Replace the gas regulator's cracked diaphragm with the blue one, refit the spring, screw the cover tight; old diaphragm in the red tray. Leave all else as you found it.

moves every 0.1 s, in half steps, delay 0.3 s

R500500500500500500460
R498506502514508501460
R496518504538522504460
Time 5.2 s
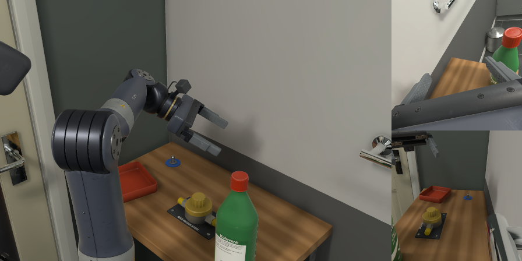C529 R520634479586549486480506402110e460594404

R494526508556534505460
R493530510564542507466
R491532511567548508500
R493532510564550507500
R493530510564550507500
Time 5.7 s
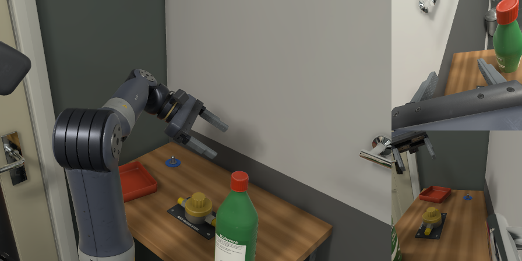C529 R519638480582556487462535414078e460593405

R490530509563552509500
R490528509561556509500
R493528510559558509500
R492528508557558509500
R492528506555562509500
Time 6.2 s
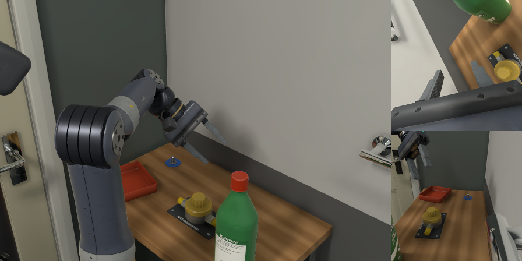C529 R516647483571569488430567475057e460593408

R490526509553564509500
R492524508551564509500
R492524506549566509500
R492524506547568510500
R492522508543568510500
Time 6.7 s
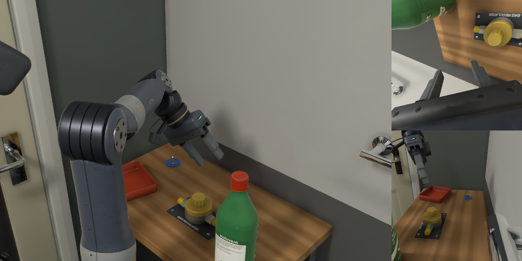C529 R514655486558581490433555550057e461593411

R492522506541570512500
R492522506539572512500
R492522506537572512500
R492524506535572512500
R490528507533576512500
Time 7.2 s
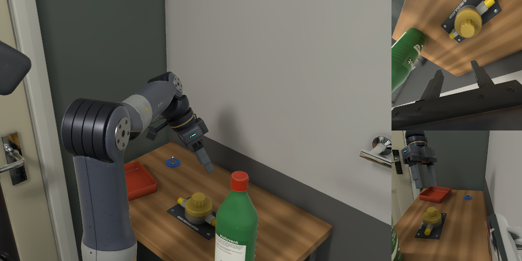C529 R511662489542590492487514598057e462594414

R490530509529576512500
R492530508525576513500
R492528506523578515500
R492526504523578515500
R492526504519580515500
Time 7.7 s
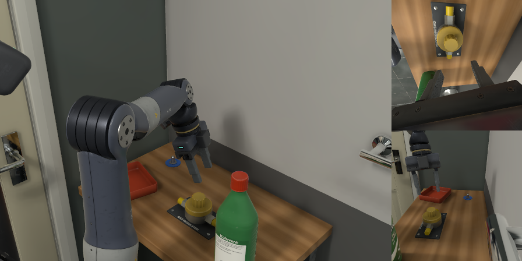C529 R509669491528596495548490587057e463594416

R492524504515578515500
R494524502513578515500
R494522500511580515500
R496518500507574514500
R496514502505560512500
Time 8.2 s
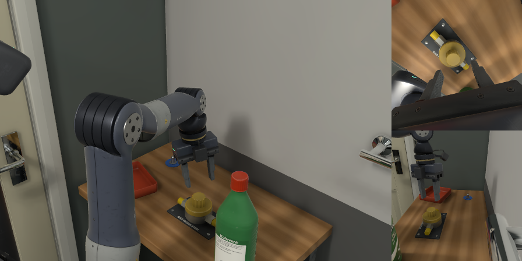C529 R507677493510599498597491521057e466594421

R498508500502538508500
hold
hold
R500500500502500500500
hold
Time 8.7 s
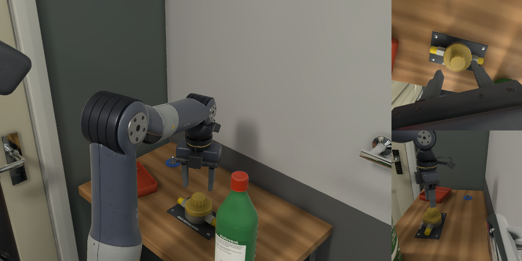C529 R506681493500600499597500475057e468595422

R502504498
R504518496500506500500
R504534496500510500500
R502540498
R502536500500502500492
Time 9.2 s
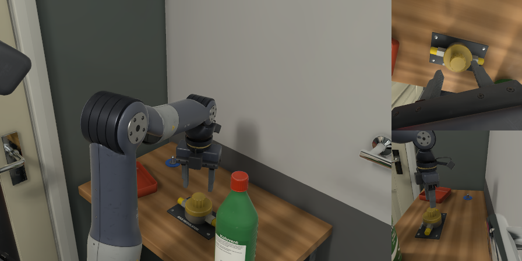C529 R506682493500600500597500474057e468595422

R502532498
R502526498
R500516498
hold
hold
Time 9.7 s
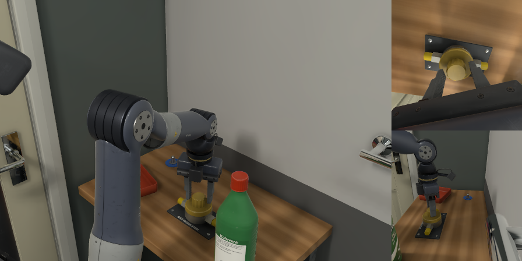C529 R507691493500600500595500470049e470595426

R500498500500500500460
R500498500500500500460
R500500498500500500460
hold
hold
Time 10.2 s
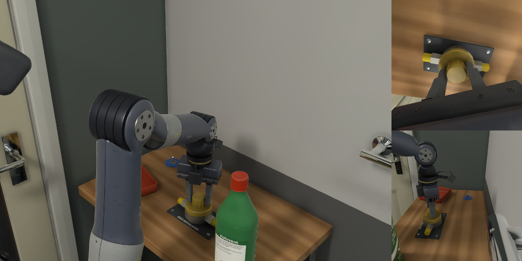C529 R506693493500600500596500470037e470596426

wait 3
R502500498500454500500
R502500498500408500500
R502500498500388500500
R502498498500386502500
R502498498502386502500
R502498498502388502500
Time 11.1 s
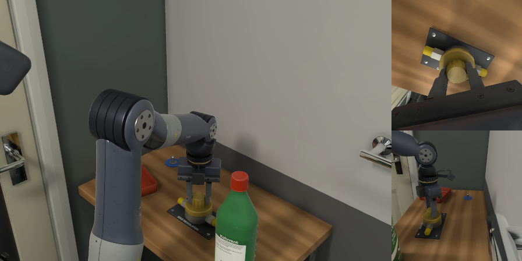C529 R506693493500600500600500502037e470596427

R502500498500390500500
R502500498500388500500
R502500498500388500500
R502500498500388500500
R502500498500390500500
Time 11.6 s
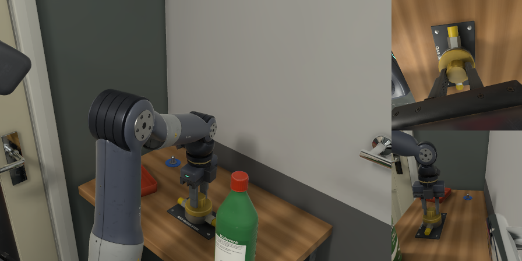C529 R506693493500600500538500593036e470596427

R502500498500390500500
R502500498500390500500
R502500498500390502500
R502500498500392502500
R502500498502388502500
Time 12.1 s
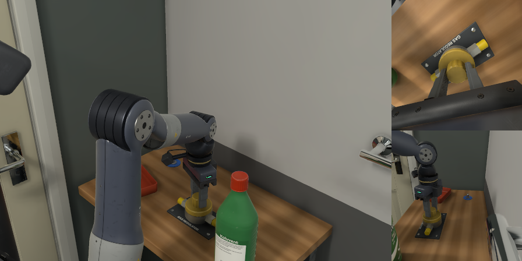C529 R506693493500600500438500579036e470596427

R502500498502388502500
R502500498500390502500
R502500498500390500500
R502500498500388502500
R502500498500388502500
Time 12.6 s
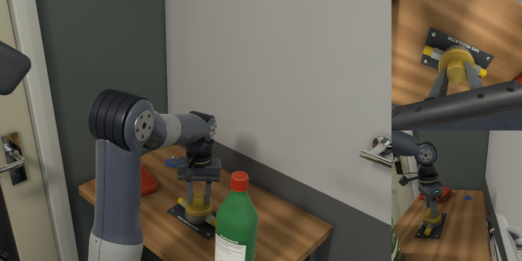C529 R506693493500600500401500486036e470596427

R502500498500390500500
R502500498500390500500
R502500498500390502500
R502500498500390502500
R502502498500390500500
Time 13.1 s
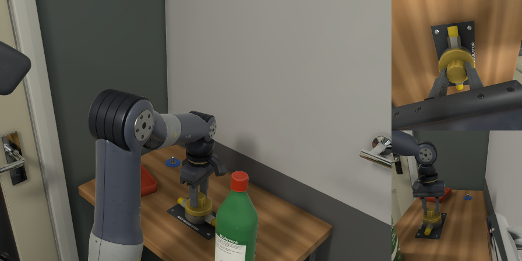C529 R506693493500600500453500412036e470596426

R502502498502390500500
R502502498502396500500
R502502498500430500500
R502502498500468500510
R502502498500490500500
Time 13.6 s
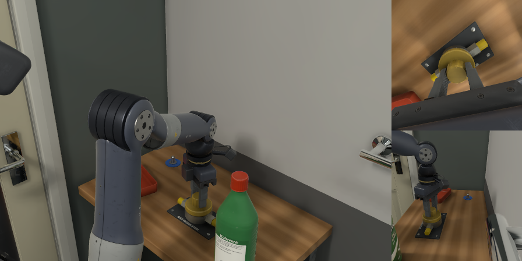C529 R506693493500600500552500415036e470596427

hold
R500498500
hold
hold
hold
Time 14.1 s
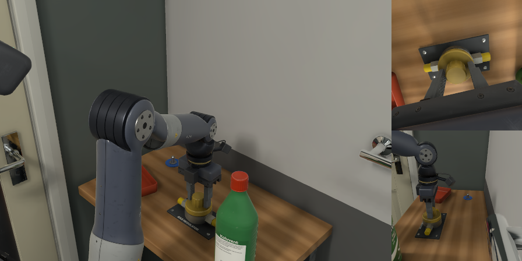C529 R507693493500600500578499437046e470596427

R500500498500546500500
R500500498500594500500
R500498500500608500500
R500498500500608500500
R500500498500610500500
R500500498500610500500
R502500498500612500500
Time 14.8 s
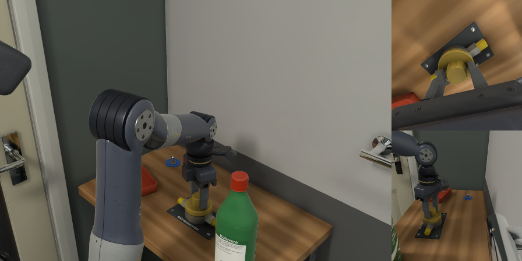C529 R506693493500600500533500406046e470596427

R502500500500612500500
R500500500500610500500
R500498498500610500500
R500498498500610500500
R500500498500610500500
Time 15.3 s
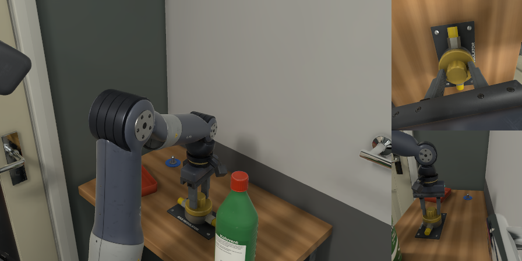C529 R507693493500600500435500424046e470596427

R500500500500608500500
R500498500500610502500
R500498498500612502500
R502500498498610500500
R502500498498610500500
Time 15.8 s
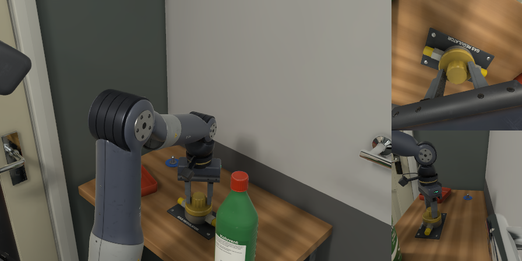C529 R506693493500600500404500528046e470596426

R500500500500610500500
R500498498500610500500
R500498498500610500500
R500500498500610500500
R500500500500610500500
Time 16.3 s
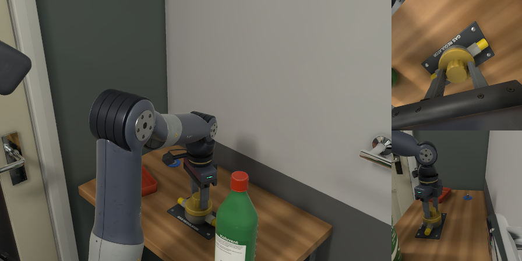C529 R507693493500600500466500594046e470596427

R500500500500608500500
R500500498500610500500
R500498498500612500500
R500498498500612500500
R500500500500610500500
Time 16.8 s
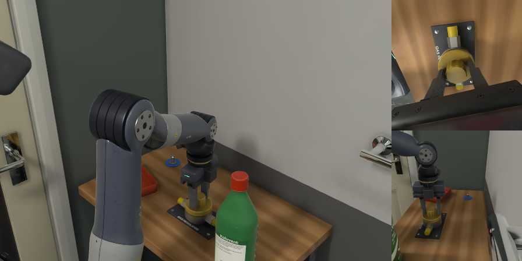C529 R506693493500600500564500577046e470596427

R500500500500604500500
R502500498500570500500
R502498498500532500500
R500498498500512500500
hold
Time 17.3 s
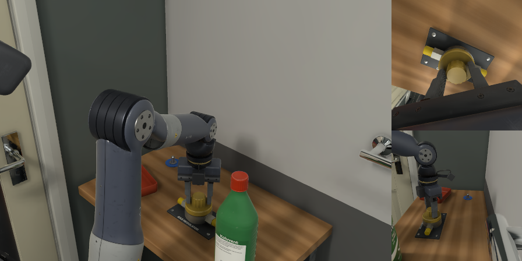C529 R506693493500600500597500478046e470596426

hold
R500500500500498500460
R500500500500500500460
R502500500500500500460
R502500498500500500463
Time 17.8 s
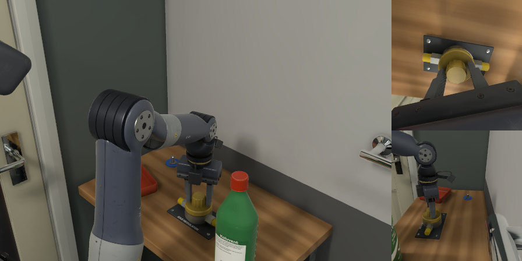C529 R506693493500600500595500469046e470596426

hold
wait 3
R502500498500454500500
R502500498500406500500
R502500498500390500500
R502500498500388500500
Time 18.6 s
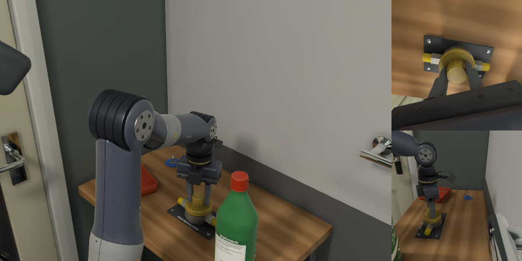C529 R506693493500600500596500473036e470596427

R502500498500388500500
R502500498500390500500
R502500498500390500500
R502500498502388500500
R502500498502386500500
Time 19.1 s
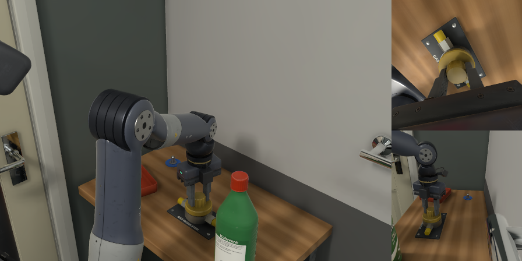C529 R506693493500600500573500568036e470596427

R502500498500388500500
R502500498500388500500
R502500498500388500500
R502500498500388500500
R502500498502390500500
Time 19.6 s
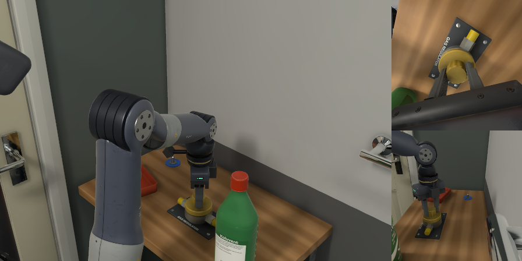C529 R506693493500600500488500599036e470596427

R502500498502390500500
R502500498500390500500
R502500498500390500500
R502500498500388500500
R502500498500388500500
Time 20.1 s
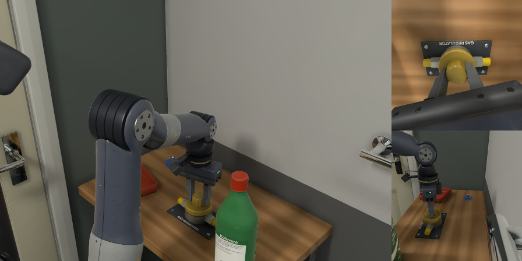C529 R506693493500600500408500539036e470596426

R502500498500390500500
R502500498500388500500
R502500498500388502500
R502502498500390502500
R502502498500390500500
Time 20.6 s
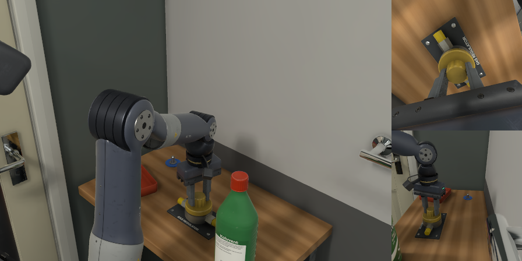C529 R506693493500600500420500440036e470596427

R502502498500390500500
R502502498500388500500
R502502498502390500500
R502502498502398500500
R502502498500430500500
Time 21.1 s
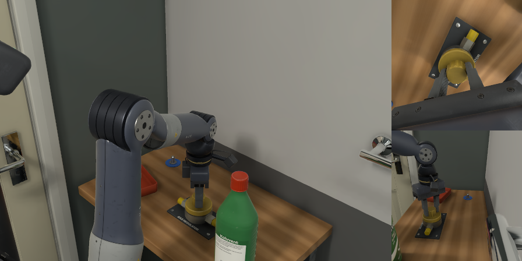C529 R506692493500600500512500401036e470596427

R502502498500464500510
hold
hold
hold
hold
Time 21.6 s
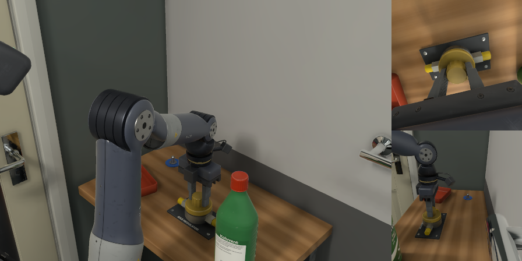C529 R506693493500600500576500436041e470596427

hold
hold
hold
R500498498
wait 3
R500500498500546500500
R500500498500592500500
R500498500500606500500
R500498500500608500500
R500500498500610500500
